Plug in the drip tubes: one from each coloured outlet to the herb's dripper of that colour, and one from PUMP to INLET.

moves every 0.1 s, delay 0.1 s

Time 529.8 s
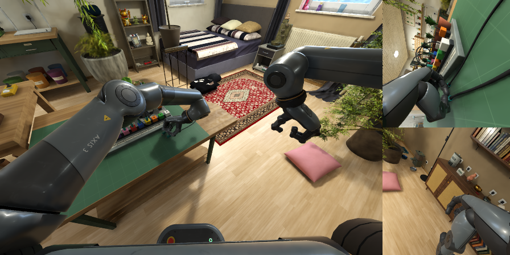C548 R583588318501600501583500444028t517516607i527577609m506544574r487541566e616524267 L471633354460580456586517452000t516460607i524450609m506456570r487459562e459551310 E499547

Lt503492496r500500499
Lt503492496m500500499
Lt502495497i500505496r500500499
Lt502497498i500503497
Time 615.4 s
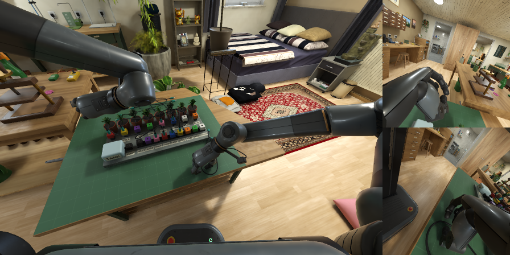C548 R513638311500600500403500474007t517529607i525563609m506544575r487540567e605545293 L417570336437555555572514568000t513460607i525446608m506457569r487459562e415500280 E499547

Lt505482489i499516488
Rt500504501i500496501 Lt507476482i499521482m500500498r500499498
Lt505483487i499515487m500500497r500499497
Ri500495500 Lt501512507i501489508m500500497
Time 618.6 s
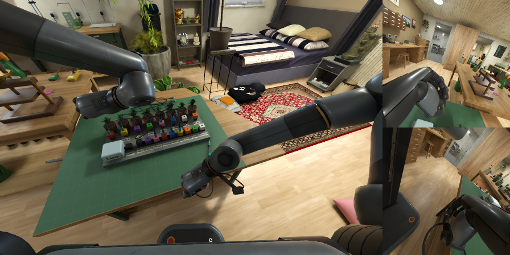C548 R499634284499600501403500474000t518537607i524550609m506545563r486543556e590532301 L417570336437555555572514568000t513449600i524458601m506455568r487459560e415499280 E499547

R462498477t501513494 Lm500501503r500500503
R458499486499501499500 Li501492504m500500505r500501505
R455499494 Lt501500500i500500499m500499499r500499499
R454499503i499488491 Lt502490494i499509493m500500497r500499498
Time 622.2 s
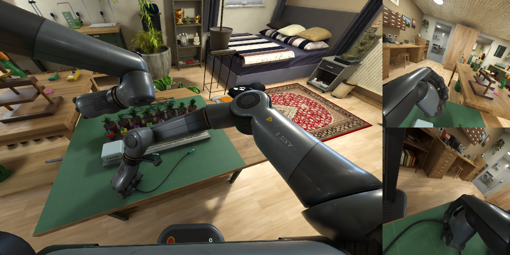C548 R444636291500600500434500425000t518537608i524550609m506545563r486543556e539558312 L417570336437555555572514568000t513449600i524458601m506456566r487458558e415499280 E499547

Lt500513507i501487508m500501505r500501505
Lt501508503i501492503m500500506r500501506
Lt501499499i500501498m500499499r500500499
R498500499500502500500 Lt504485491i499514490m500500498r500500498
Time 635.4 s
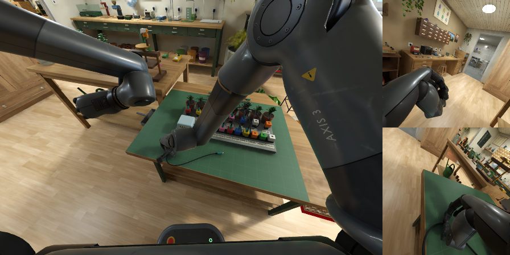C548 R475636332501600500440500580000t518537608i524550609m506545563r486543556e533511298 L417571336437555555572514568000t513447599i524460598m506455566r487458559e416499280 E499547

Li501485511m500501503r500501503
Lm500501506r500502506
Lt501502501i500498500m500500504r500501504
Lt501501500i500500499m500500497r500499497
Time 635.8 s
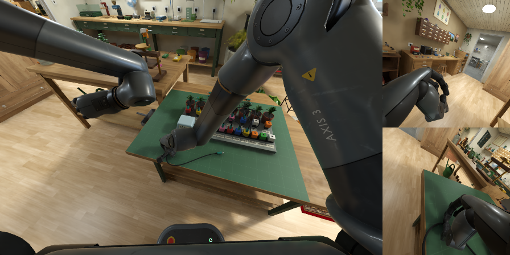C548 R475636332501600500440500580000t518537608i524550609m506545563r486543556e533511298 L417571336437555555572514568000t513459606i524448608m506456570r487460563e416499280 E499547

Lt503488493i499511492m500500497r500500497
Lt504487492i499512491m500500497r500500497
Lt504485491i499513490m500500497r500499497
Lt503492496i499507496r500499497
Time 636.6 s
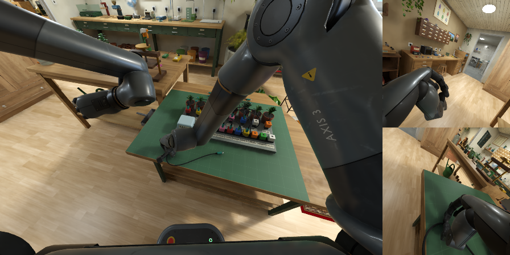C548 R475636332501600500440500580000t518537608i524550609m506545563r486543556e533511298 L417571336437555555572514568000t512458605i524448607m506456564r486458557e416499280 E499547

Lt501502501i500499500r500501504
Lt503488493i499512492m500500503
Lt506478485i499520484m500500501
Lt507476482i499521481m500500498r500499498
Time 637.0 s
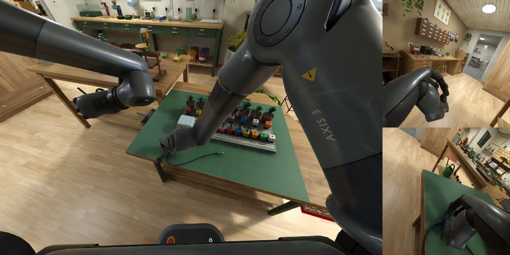C548 R475636332501600500440500580000t518537608i524550609m506545563r486543556e533511298 L417571336437555555572514568000t513454603i524453604m506456569r487459561e416499280 E499547

Lt505484490i499513489m500500497
Lt500513508i501486510m500500497r500499497
Lt500514509i501485511m500501501r500501502
Li501487508m500501505r500502505
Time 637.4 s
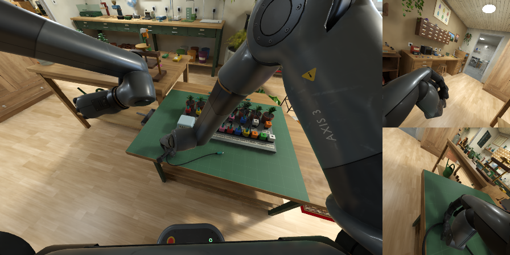C548 R475636332501600500440500580000t518537608i524550609m506545563r486543556e533511298 L417571336437555555572514568000t513450602i524456603m506456566r487458558e416499280 E499547

Lt501502500i500498500m500500503r500501503
Lt501501500i500500499m500500497r500500497
Re511505507 Lt503490494i499510494m500500497r500500497
Re521509512 Lt505482487i499517487m500500498r500499498
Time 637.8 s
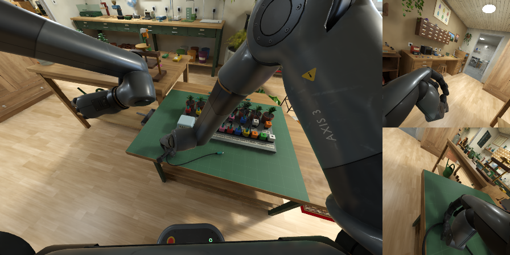C548 R475636332501600500440500580000t518537608i524550609m506545563r486543556e535512300 L417571336437555555572514568000t514457605i524450606m506456567r487459559e416499280 E499547

R500500500e524512513 Lt506479484i499518484m500499498r500499498
Re525514513 Lt504486490i499512490m500500497r500499497
R499499500500499501500e527516513 Lt500513508i501486510m500500498r500499498
Re528519513 Lt500515509m500501503r500501503
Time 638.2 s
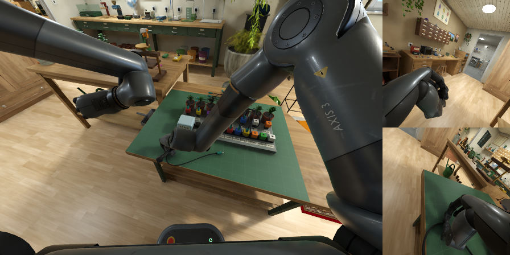C548 R475636332501600500440500580000t518537608i524550609m506545563r486543556e545518305 L417570336437555555572514568000t513449600i524458601m506455565r487458557e416499280 E499547

Re528522512 Li501487508m500501506r500501506
R499500500e529527512 Lt501504502i500497501m500500503r500501503
R499499500e529529510 Lt502495498i500505497m500500499r500499500
R500499500501500500500e529531508 Lt504483490i499516489m500500499r500500499
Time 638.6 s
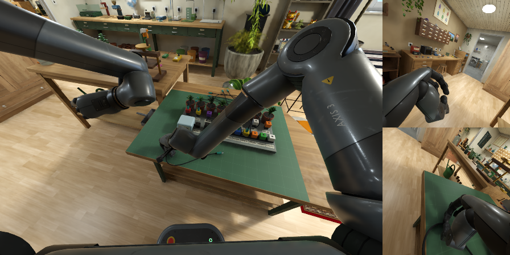C548 R474636332501600500440501580000t518537608i524550609m506545563r486543556e558529310 L417571336437555555572514568000t514458606i524449607m506456568r487459561e416499280 E499547

R500499500e528534506 Lt506477483i498520482m500500498r500500498
R499499500e527537504 Lt505482487i499516487m500500497r500499497
R498499499e520534502 Lt501511506i501489507r500499497
R493499495e506520502 Lm500500501r500500501
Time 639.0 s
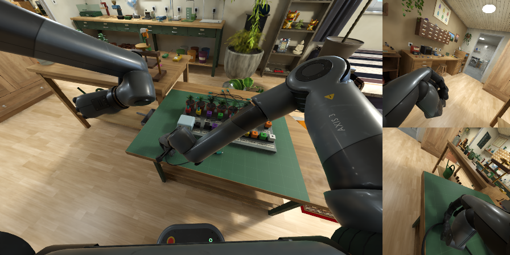C548 R474635332501600500441501580000t518537608i524550609m506545563r486543556e568543312 L417570336437555555572514568000t513449600i524458601m506456565r487458558e415499280 E499547

R486498491e493506503 Lt500513507i501487508m500500504r500501504
R479498486e481504503 Lt501503501i500497501
R475499485e477505503 Lt501500500i500500499m500500498r500500499
R475500489e477504503 Lt503487493i499512492m500500498r500500498
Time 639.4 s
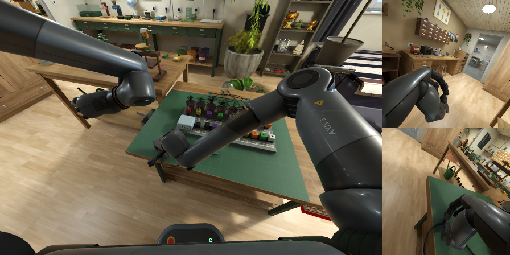C548 R466635327501600500441501580000t518537608i524550609m506545563r486543556e562545313 L417570336437555555572514568000t513458605i524449607m506456568r487459561e416499280 E499547

R476499496500499501500e479502502 Lt506479486i499519485
R478501504500496501500e482500501 Lt506480485i499518485m500500497r500499497
R481501512500494500500e484501500 Lt504489492i499510492
R485501518500492500500e491501500 Lt500515508i501486510m500500499r500499500
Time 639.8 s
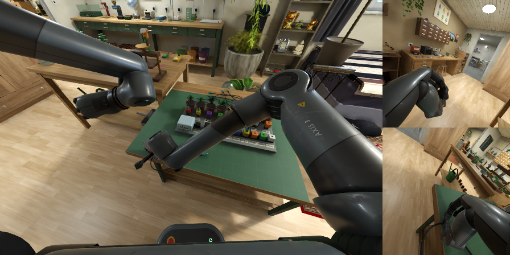C548 R457636329501600500437501577000t518537608i524550609m506545563r486543556e554547313 L417571336437555555572514568000t513447599i524460599m506455565r486458557e416499280 E499547

R490501519500492501500e496500500 Lt500515509i501485510m500501505r500501504
R495501517501494501500e498500500 Lt500513507m500501507r500502506
R498501513501496500500e499499500 Lt501504502i501496502m500500504r500501503
R499501506500498500500 Lt502493496i499507495m500499500
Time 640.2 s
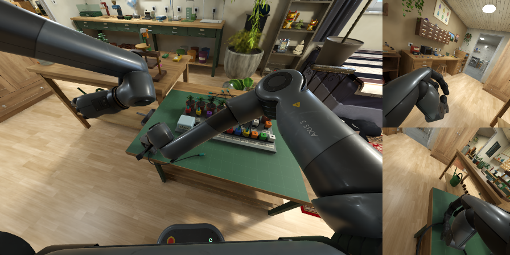C548 R454636336501600501430500571000t518537608i524550609m506545563r486543556e552546313 L417571336437555555572514568000t513460607i525446608m506457570r487459562e416499280 E499547

Lt505481488i499517487m500499498r500500499
Lt507477482i499521481m500500497r500500497
Lt505484489i499514489m500500497
Lt500512508i501488509m500500497r500499497
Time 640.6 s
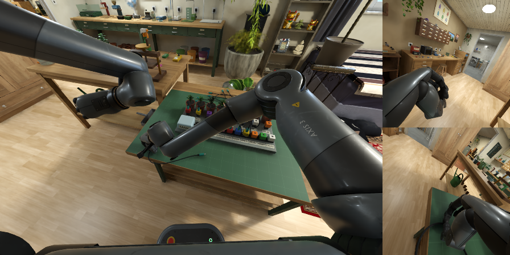C548 R453636336501600500429500571000t518537608i524550609m506545563r486543556e552547313 L417571336437555555572514568000t513448599i524460598m506455567r487459559e416499280 E499547

Lt500514509i501485511m500501500r500499500
Lt500513507m500501504r500500503
Lt501504501i500497501m500500503
Lt502497498i500503498m500499499r500500499
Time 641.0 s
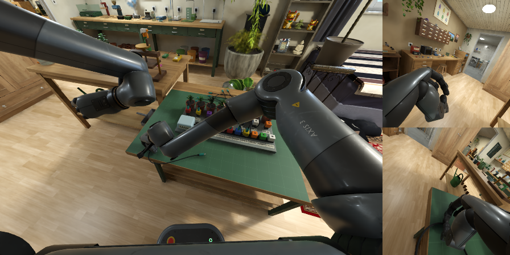C548 R453636336501600500429500571000t518537608i524550609m506545563r486543556e552547313 L417571336437555555572514568000t513460606i524447608m506456569r487459561e416499280 E499547

Lt504485491i499514490m500500498r500500499
Lt506478484i499520483m500500498r500500498
Lt506479485m500500497r500499497
Lt502502502i500498502
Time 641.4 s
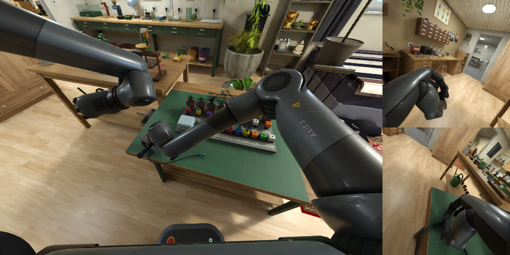C548 R453636336501600500429500571000t518537608i524550609m506545563r486543556e552547313 L417571336437555555572514568000t513447599i524460598m506455566r487458559e416499280 E499547

Lt500514509i501485511m500501500r500500501
R500500502500499500500 Lt500514508i501486509m500501504r500501505
R500500507500497500500 Lm500501507r500502506
R501500512500494500500 Lt501502500i500499499m500500502r500500501
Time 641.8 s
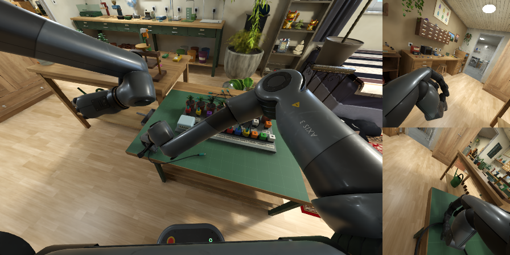C548 R453636337501600500428500569000t518537608i524550609m506545563r486543556e552546313 L417571336437555555572514568000t513459607i525447608m506457569r487459562e416499280 E499547

R502500517500492500500 Lt502492496i499508495m500499498r500499498
R502500519500492500500 Lt505481489i499517488m500500497r500499498
R501500517500493501500 Lt507476482i499521482m500500497r500500498
R500501512500495501500 Lt506483487i499515487m500500497r500499497
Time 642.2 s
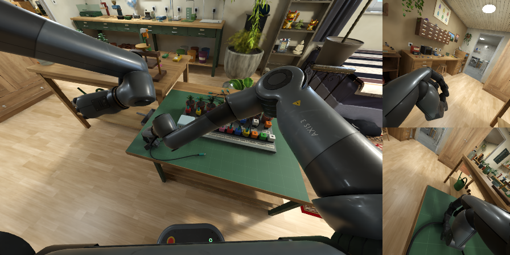C548 R454637345501600500420500560000t518537608i524550609m506545563r486543556e551545313 L417571336437555555572514568000t513448600i524458600m506456567r487458560e416499280 E499547

R500501506 Lt501513507i501488509m500500497
Lt500515509i501485511m500500502r500501501
Lt500513507m500501505r500502505
Lm500500507r500502506
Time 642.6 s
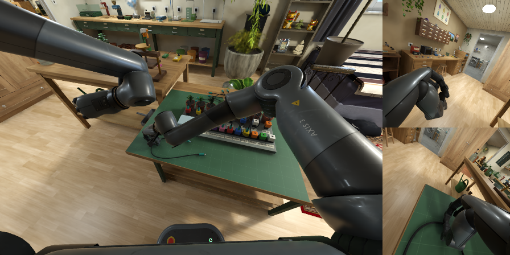C548 R454637346500600500419500559000t518537608i524550609m506545563r486543556e551545313 L417571336437555555572514568000t513457606i524449608m506456568r487459560e416499280 E499547

Lt501499499i500501498m500500501r500500501
Lt503485491i499514489
Lt506476483i498522481m500500497r500500497
Lt507478484i499520483m500500497r500500497
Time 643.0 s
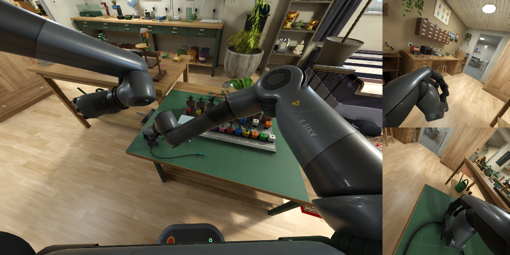C548 R454637346500600500419500559000t518537608i524550609m506545563r486543556e551545313 L417571336437555555572514568000t513451601i524456602m506456569r487459561e416499280 E499547

Lt505488492i499510493m500500497
Lt500514508i501485511m500500499r500499499
Lm500501503r500500503
Lt500513507m500501506r500501505
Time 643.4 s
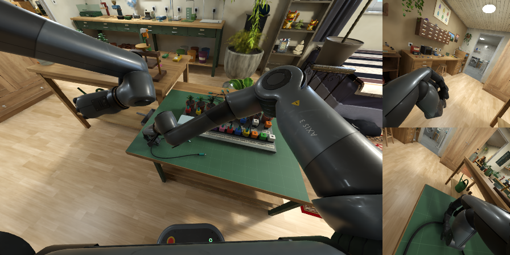C548 R454637346500600500419500559000t518537608i524550609m506545563r486543556e551545313 L417571336437555555572514568000t512453603i524453605m506456567r487459560e416499280 E499547

Lt501502501i500498500m500500504
Lt503494497i500506496m500499498r500499499
Lt505482489i499516488m500500497r500499498
Lt506481487i499517487m500500497r500500497
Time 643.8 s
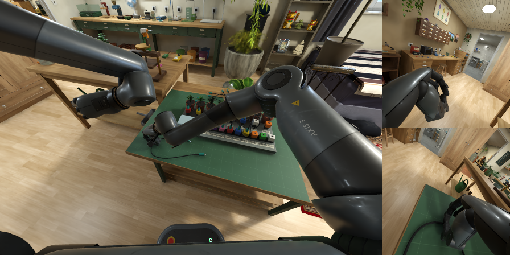C548 R454637346500600500419500559000t518537608i524550609m506545563r486543556e551545313 L417571336437555555572514568000t513455604i524452605m506456569r487459561e416499280 E499547

Lt504487492i499511492m500500497r500500497
Rt501509496i500492494m500500501r500500501 Lt501511506i501489507m500500497
Rt500496501i501508500m500499505r500499505 Lt500513507m500500499r500499500
Rt499481502i502524501m500499510 Lm500500504r500500503
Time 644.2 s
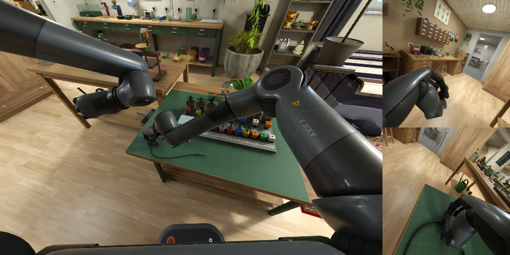C548 R454637346500600500419500559000t518537608i524552609m506544565r487542558e551545313 L417571336437555555572514568000t513453603i524453605m506456566r487459559e416499280 E499547

Rt499477502i502527502r500497507 Lt501506503i501494503
Rt499478501i502520501m500500506r500499507 Lt502494497i499506496m500500503
Rt500484500i501511500m500500503 Lt505482489i499517488m500501500
Rt500489499i501507500 Lt507475481i499522480m500500498r500500498
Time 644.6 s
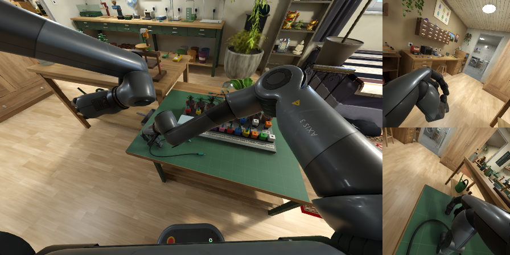C548 R454636346500600500419500559031t517513609i527578610m506544574r487540566e551544313 L417571336437555555572514568000t514455604i524451606m506456570r487459562e416499280 E499547

Lt505483488i499515487m500500497r500500497
Ri500501500 Lt501511507i501489508m500500497
Rt500499499i500498500 Lt500514508m500500499r500500499
Rt500500499i500497500 Lm500500503r500500503
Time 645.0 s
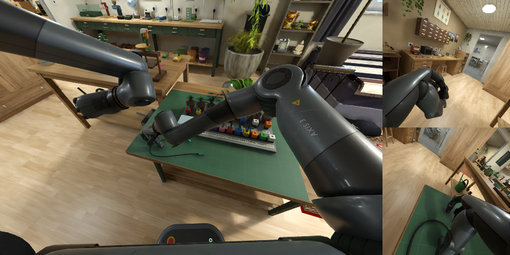C548 R454636346500600500419500559037t517509609i527581610m506544575r487541567e551544313 L417571336437555555572514568000t513452603i524454605m506456567r487459559e416499280 E499547

Rt500501499 Li501491504m500500505r500501505
R501502500t500502499 Lt501502501i500498500m500500502r500500502
R502501500t500502499 Lt503487493i499512491
R503501500t500502499 Lt506477485i499521483m500500498r500499498
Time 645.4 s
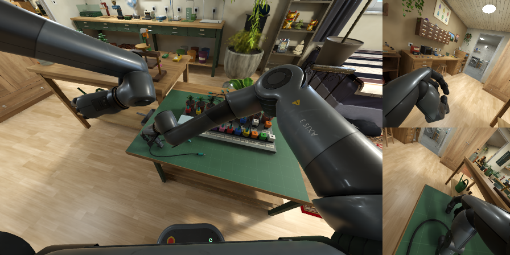C548 R454636346500600500419500559034t517511609i527579610m506544575r487541567e551544313 L417571336437555555572514568000t514457605i524449607m506456570r487459562e416499280 E499547

R503501499t500502500 Lt507476482i499521481m500500497r500500497
R504500499 Lt506484489i499514489m500500497r500500497
R506498499 Lt500513508i501487510m500500497r500499498
R506493498e504490499 Lt500514508i501485510m500501502r500500502
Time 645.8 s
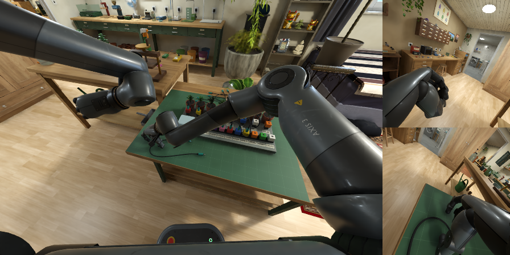C548 R456636346500600500419500559032t517513609i527579610m506544575r487541567e553544313 L417571336437555555572514568000t513449601i524458601m506455567r487458559e416499280 E499547

R506487498 Lt500513507m500501505r500501505
R506480498 Lt501508503i501493503m500500506r500501505
R505474499 Lt501501500i500499500m500499498r500499498
R503466499 Lt503487492i499512492m500500497r500500497
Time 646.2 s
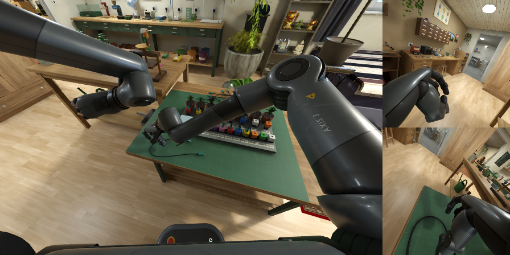C548 R459628345500600500419500559032t517513609i527579610m506544575r487541567e556537312 L417571336437555555572514568000t513460606i525447608m506456571r487459563e416499280 E499547

R502459499500500499500 Lt506477485i499521484m500500497r500500497
R500467499e499471491 Lt507477483i499521482m500500497r500499498
R499485499e498485495 Lt506485490i499514489m500500497r500499497
R500498500e498495498 Lt500514508i501486510m500500498r500499498
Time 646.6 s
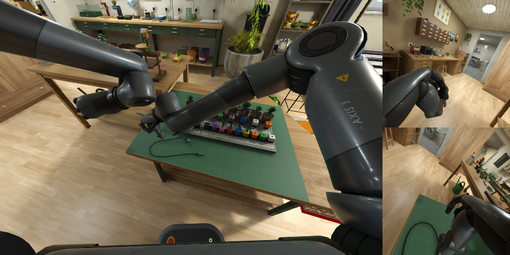C548 R459615345501600501419500559032t517513609i527579610m506544575r487541567e557526309 L417571336437555555572514568000t514447599i524460599m506455566r487458559e416499280 E499547

Li501485510m500501503r500501503
Lt500513507m500501506r500502506
Lt501503501i500497500
Lt501499499i500501498m500499498r500499498
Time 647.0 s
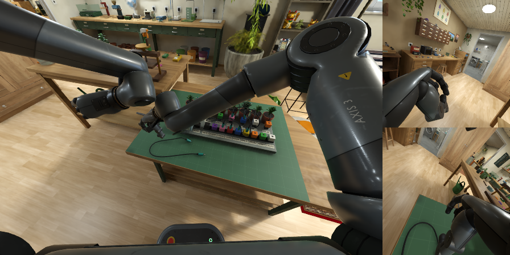C548 R459616345501600500419501559032t517513609i527579610m506544575r487541567e556525309 L417571336437555555572514568000t513459606i524447608m506457571r487460563e416499280 E499547

Lt503487492i499512491m500500497r500500497 B499500504
Lt506479485i499519485m500500497r500500497 B495500514
Lt504485490i499514490m500500497r500499497 B490500529
R498499498 L498499497t503494497i499505497m500500497r500499497 B485499543
